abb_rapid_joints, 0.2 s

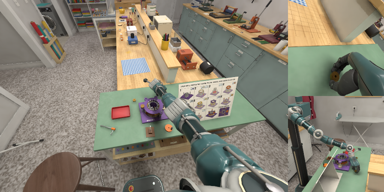R joints 54 9 -41 23 2 -55 73, 724 -255 15, 0 -1 -100, 66 -75 0, 20, tips 15 29 124, 24 63 125, 6 65 125, -10 43 56, -22 41 51. Torso joints 875. Base. Head -10 50. Camera 131 -17 731, 63 -11 -77, -18 -98 0
MoveAbsJ [54.1,8.9,-41.0,22.8,1.5,-54.6,72.9], vmax, fine, tool0;
g_MoveTo 19.9;
Set_thumb [14.6,29.0,124.1];
Set_index [24.2,62.8,124.9];
Set_middle [6.5,65.1,125.4];
Set_ring [-9.9,42.7,55.9];
Set_little [-21.6,41.4,50.9];
Set_torso [874.7];
Set_base [0.0,0.0,0.0];
Set_head [-10.1,50.0];

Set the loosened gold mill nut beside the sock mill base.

MoveAbsJ [53.7,9.4,-40.9,24.3,1.6,-55.6,72.8], vmax, fine, tool0;
g_MoveTo 20.8;
Set_thumb [14.7,28.2,123.8];
Set_index [24.2,63.8,124.9];
Set_middle [6.5,66.1,125.3];
Set_ring [-10.0,43.0,55.7];
Set_little [-20.9,40.6,51.6];
Set_base [-0.1,0.1,0.0];
Set_head [-10.0,50.0];
